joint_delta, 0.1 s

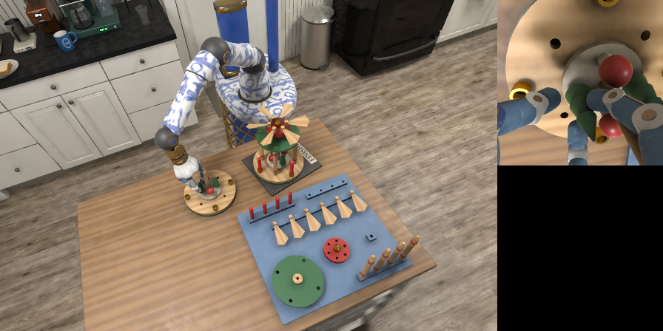R joints 44 46 -11 75 22 63 -117, 450 -394 77, 13 16 -98, 56 80 21, 26, tips 0 -27 147, 16 6 149, -17 7 149. Torso joints 571. Base. Camera 1164 -388 1033, -59 17 -79, 37 92 -8

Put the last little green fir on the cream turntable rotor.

R499496500499499505502507t500495500i505504500m495503500 B500500500
